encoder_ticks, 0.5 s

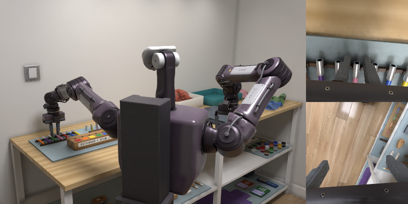R joints 142 25 -129 98 -72 43 154, 489 -149 141, 0 0 -100, 0 100 0, 110. L joints -44 122 -23 42 -44 65 -37, 338 781 26, 0 0 -100, 90 -45 0, 24. Torso joints 584. Base. Camera -923 -394 621, 88 40 -24, 41 -91 0
3662,2334,584,3162,1227,2541,3795,110,1546,3431,1791,2526,1551,2782,1628,24,584,0,0,2048

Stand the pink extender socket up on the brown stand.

3662,2335,584,3162,1227,2541,3795,110,1542,3432,1791,2523,1553,2786,1630,0,584,0,0,2048
